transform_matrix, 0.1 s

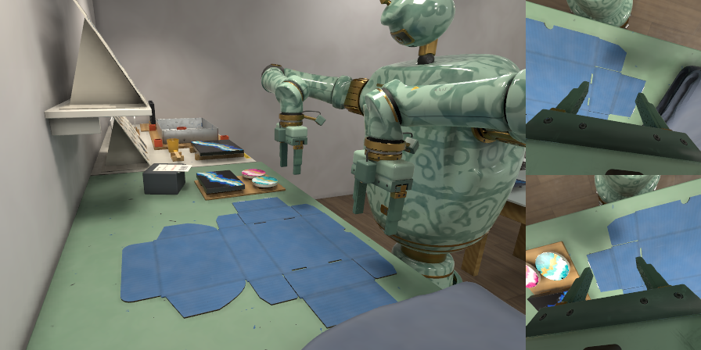R 369 -185 129, -1 2 -100, 0 100 2, 78. L 370 184 128, 1 -1 -100, 0 100 -1, 84. Base. Camera 781 643 391, -35 -89 -30, -93 36 2
right matrix: -1.000 0.002 -0.009 0.369 0.002 1.000 0.016 -0.185 0.009 0.016 -1.000 0.129; gripper: 0.078
left matrix: -1.000 -0.002 0.010 0.370 -0.002 1.000 -0.013 0.184 -0.010 -0.013 -1.000 0.128; gripper: 0.084
base: 0.000 0.000 0.000

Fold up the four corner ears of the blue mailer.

right matrix: -1.000 0.002 -0.008 0.353 0.002 0.999 0.044 -0.174 0.008 0.044 -0.999 0.086; gripper: 0.056
left matrix: -1.000 -0.003 0.003 0.353 -0.003 0.999 -0.049 0.183 -0.003 -0.049 -0.999 0.085; gripper: 0.059
